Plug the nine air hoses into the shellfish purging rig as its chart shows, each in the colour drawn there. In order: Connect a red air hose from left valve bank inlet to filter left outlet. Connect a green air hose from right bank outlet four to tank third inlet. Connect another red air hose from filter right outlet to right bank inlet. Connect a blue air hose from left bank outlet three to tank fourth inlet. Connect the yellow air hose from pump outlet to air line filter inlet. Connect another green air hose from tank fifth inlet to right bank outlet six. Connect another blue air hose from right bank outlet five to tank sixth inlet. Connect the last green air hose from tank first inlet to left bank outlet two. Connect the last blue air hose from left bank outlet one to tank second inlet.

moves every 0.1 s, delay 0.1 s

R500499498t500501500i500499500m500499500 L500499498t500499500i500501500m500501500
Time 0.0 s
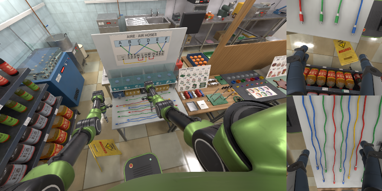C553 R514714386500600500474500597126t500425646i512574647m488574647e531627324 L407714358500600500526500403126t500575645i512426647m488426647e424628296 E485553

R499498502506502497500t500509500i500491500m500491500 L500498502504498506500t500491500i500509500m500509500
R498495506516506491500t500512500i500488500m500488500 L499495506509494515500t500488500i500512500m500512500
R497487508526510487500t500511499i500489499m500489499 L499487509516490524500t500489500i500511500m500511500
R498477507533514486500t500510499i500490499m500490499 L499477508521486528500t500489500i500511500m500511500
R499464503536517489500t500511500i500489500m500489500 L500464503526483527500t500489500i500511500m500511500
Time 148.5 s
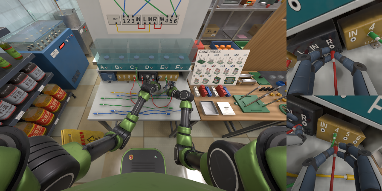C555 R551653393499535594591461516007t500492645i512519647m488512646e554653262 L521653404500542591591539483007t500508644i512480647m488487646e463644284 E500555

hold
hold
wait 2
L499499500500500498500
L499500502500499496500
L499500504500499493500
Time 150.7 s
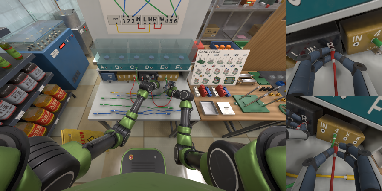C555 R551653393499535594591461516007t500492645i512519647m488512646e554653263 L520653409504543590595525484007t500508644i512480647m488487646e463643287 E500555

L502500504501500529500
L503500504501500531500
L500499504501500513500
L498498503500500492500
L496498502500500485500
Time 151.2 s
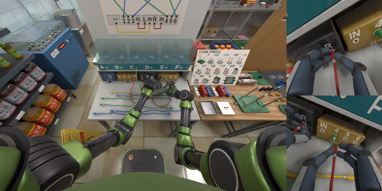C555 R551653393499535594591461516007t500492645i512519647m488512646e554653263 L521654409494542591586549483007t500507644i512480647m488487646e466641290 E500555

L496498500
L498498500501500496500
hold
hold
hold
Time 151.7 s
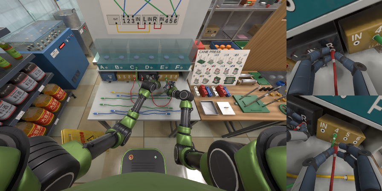C555 R551653393499535594591461516007t500492645i512519647m488512646e554653262 L521653409499542591591538484007t500508644i512480647m488487646e464642288 E500555

L499499500t500495498m500510496
Lt500499500m500501500
L499499499t500501500i500498500m500499500
Lt500502500i500497500m500498500
L498500498503500500500i500499500
L498500497506500500500i500503500
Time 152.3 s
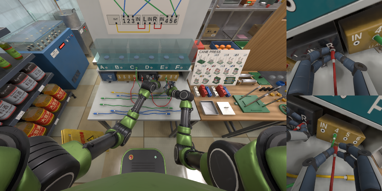C555 R551653393499535594591461516007t500492645i512519647m488512646e554653262 L521653409499542591591538484011t500510644i512479647m488485647e464642287 E500555

L498502494510501500500t500501500i500505500
L498502492514501500500
L498503491516501500500
L498502492517501500500
L498502493514501500500
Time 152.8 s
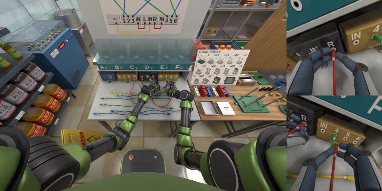C555 R551653393499535594591461516007t500492645i512519647m488512646e554653262 L520654407499529596591540489011t500511644i512483647m488485646e461646282 E500555

L498502495511501500500
L498500497
Lt500503500
Lt500505501m500499500
Lt500505501
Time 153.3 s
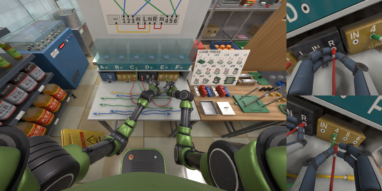C555 R551653393499535594591461516007t500492645i512519647m488512646e554653262 L520654405501514599591542493011t500512644i512483647m488485646e459648277 E500555

hold
hold
L499499499t500501500
hold
L498500499
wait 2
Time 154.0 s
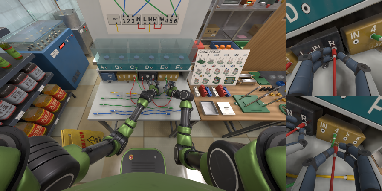C555 R551653393499535594591461516007t500492645i512519647m488512646e554653262 L519654405501514599591542493017t500517645i512483647m488484646e459648277 E500555

hold
Lt500491500i500497500m500510499
Lt500488498m500515495
hold
Lt500488497m500510496
Lt500484495m500515493
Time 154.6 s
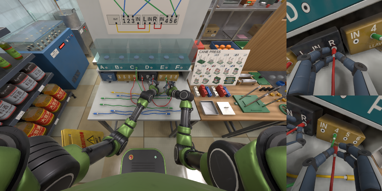C555 R551653393499535594591461516007t500492645i512519647m488512646e554653262 L519655405501514599591542493007t500510645i512481647m488492645e459648277 E500555

Lm500520489
hold
Lt500486494
hold
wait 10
L501497500496495500500
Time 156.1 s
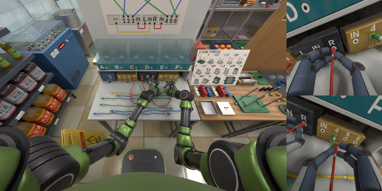C555 R551653393499535594591461516007t500492645i512519647m488512646e554653262 L519655405501514599591542493005t500507646i512480647m488491645e459648277 E500555

L503495501493490499500
L503494503493491494500
L500496505496494491500
L498498509499498496500
L498499513500499504500
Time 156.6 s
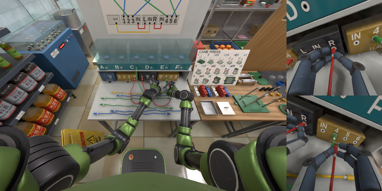C555 R551653393499535594591461516007t500492645i512519647m488512646e554653262 L520654406493522597593537498004t500507645i512480647m488491645e461647279 E500555

L498499518501500507500
L498500521
L496500521
L496498516501499501500
L495498510
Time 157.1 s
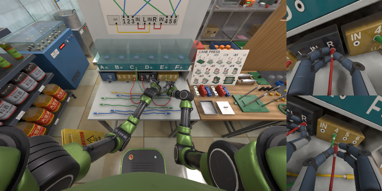C555 R551652394499534594591461516007t500492645i512519647m488512646e554653264 L521654409492522597591541498003t500505644i512480647m488489645e463645283 E500555

L496497503
L496497498
L496497494
L496497494
hold
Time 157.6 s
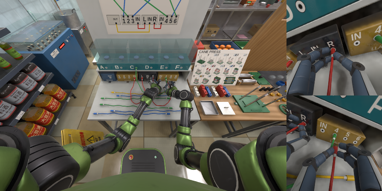C555 R551653393499535594591461516007t500492645i512519647m488512646e554653262 L520654407492522597591542499004t500506645i512480647m488490645e462646281 E500555

hold
Lt500486494m500520489
hold
hold
L498499500t500503499i500505500m500496501
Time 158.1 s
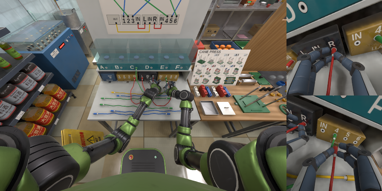C555 R551653393499535594591461516007t500492645i512519647m488512646e554653262 L520654406492521597591542499004t500507646i512480647m488491646e462646280 E500555

L499499502t500519499i500499500m500486501
Lt500521499m500484501
L499499501m500488501
L499497497t500503500m500497500
L499494492t500497501m500502500
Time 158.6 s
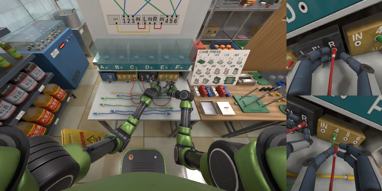C555 R551653393499535594591461516007t500492645i512519647m488512646e554653262 L520654407491521597591542499030t500526645i512480647m488477647e463646281 E500555

L499489484
L499485476500499500500t500497500
L500481465500497499500
L501479455500494499500
R498499498 L500477445499491499500
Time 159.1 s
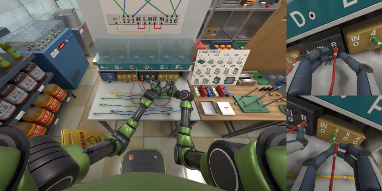C555 R551653393499535594591461516007t500492645i512519647m488512646e554653262 L520649400490521597591542500026t500522645i512479647m488479647e461648276 E500555

R497498497 L497475441499489499500
R495497497 L482475449499491499500
R493496497 L464478463500492499500
R491496498 L451483479499489499500
R489497498 L447488490499484498500
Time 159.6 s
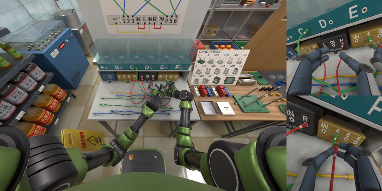C555 R550652392499535594591461516007t500492645i512519647m488512646e554653262 L515640379479523595591540510026t500522645i512479647m488479647e457651265 E500555

R488498499 L449491496498479497500
R487498501 L452493497498477497500
R485498503 L453494497498475497500
R483498505 L452494496498475497500
R483500507 L450495497498475497500
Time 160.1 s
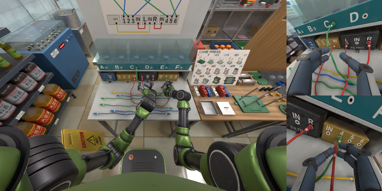C555 R545651393499535594591461516007t500492645i512519647m488512646e553653262 L494636376455527585586537534026t500522645i512479647m488479647e454652263 E500555

R483501509 L450496497498475497500
R485501510 L450497497498475497500
R487501510 L451499497498475498500
R490502510 L453500497498475498500
R492501510 L454501498498475497500
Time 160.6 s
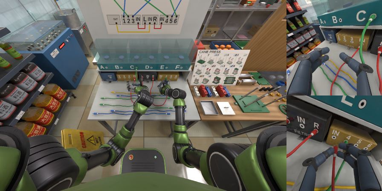C555 R539652397499535594591461516007t500492645i512519647m488512646e553653265 L472635374429531563570535562026t500522645i512479647m488479647e455651266 E500555

R495501510 L457502498498476497500
R496501509 L459504498497476497500
R498500508 L463506498497476497500
R499499507 L466507499498475497500
R499499507 L472508500498476497500
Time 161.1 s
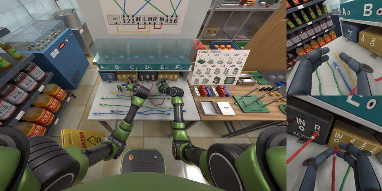C555 R536653401499535594591461516007t500492645i512519647m488512646e552652269 L453636373413537532545536582026t500522645i512479647m488479647e456649274 E500555

R499499506 L477509500498478497500
R499499505 L484509500498482498500
R500499503 L489507500499487499500
L494503499500493499500
R500499500 L497501499
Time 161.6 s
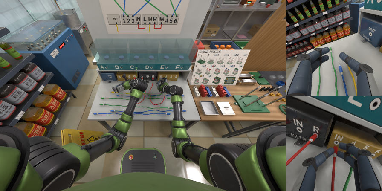C555 R536653404499535594590461516007t500492645i512519647m488512646e552651271 L444640373409540504520537591026t500522645i512479647m488479647e458646283 E500555

hold
L500499499500500500500
hold
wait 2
R500499500500501501500
R500499502500502504500
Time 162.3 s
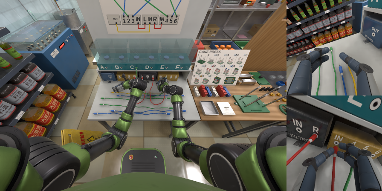C555 R536653404499535594591461516007t500492645i512519647m488512646e552651271 L443641373409541502518537591026t500522645i512479647m488479647e458646283 E500555

R500499504499503506500
R500499505498503508500
R500499504498503508500
R500499503499502507500
R501499504500501510500
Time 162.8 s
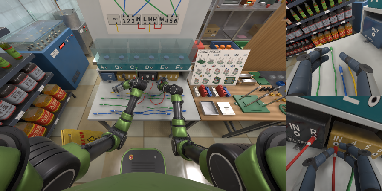C555 R536653406499536593594469513007t500492645i512519647m488512646e552651273 L443641373409541502518537591026t500522645i512479647m488479647e458646283 E500555

R501499506500500510500
R500499506500500498500
R498500505500500481500
R496500504500500468500
R496501504500500466500
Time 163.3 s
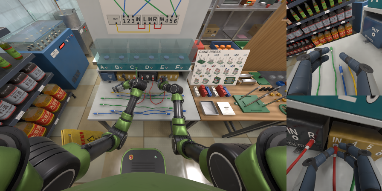C555 R536653408499537593595471513007t500492645i512519647m488512646e552650275 L443641373409541502518537591026t500522645i512479647m488479647e458646284 E500555

R499500504500500486500 L499500500
R502499504500501510500
R504498504500500529500
R505498505501500532500
R503498505501500513500
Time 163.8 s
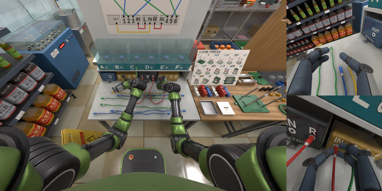C555 R536653409503537593591460513007t500492645i512519647m488512645e552650276 L443641373409541502518537591026t500522645i512479647m488479647e458646284 E500555

R499499504501500490500
R497500504501500472500
R496500504501500469500
R499499504501500487500
R501498503500500507500
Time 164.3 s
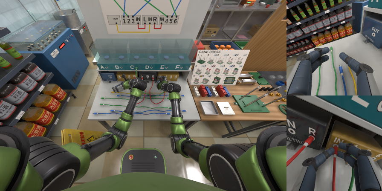C555 R536653409506536593587453513007t500492645i512519647m488512646e551650277 L443641373409541502518537591026t500522645i512479647m488479647e458646284 E500555

R502498502500501515500
R502498500
hold
hold
hold
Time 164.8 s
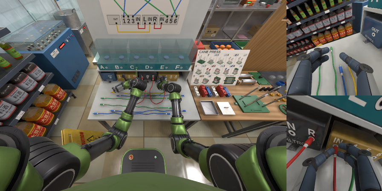C555 R536653409504537593591460512007t500492645i512519647m488513646e552650276 L443641373409541502518537591026t500522645i512479647m488479647e458646284 E500555

R500499500t500510496m500486494
Rt500503499m500495498
Rt500499500i500501500m500501500
R500499500t500498500i500503500m500502500
R500499499502499500500t500497500i500503500m500502500
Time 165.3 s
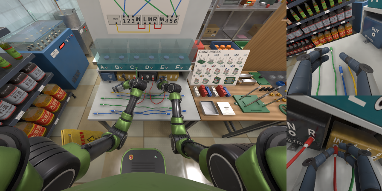C555 R536653408504537593591461512009t500491645i512519647m488514646e552650276 L443641373409541502518537591026t500522645i512479647m488479647e458646284 E500555

R500500497505499500500i500501500
R501502494509499500500i500497500
R501503493512499499500t500498500i500495500
R501503492513498499500t500495500
R501503493513498499500t500495500
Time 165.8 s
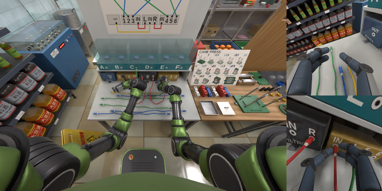C555 R537653407502529596591460510013t500488645i512519647m488516646e552651272 L443641373409541502518537591026t500522645i512479647m488479647e458646283 E500555

R501502494511499500500
R500502495508499500500t500498500
hold
hold
R500499499501500500500
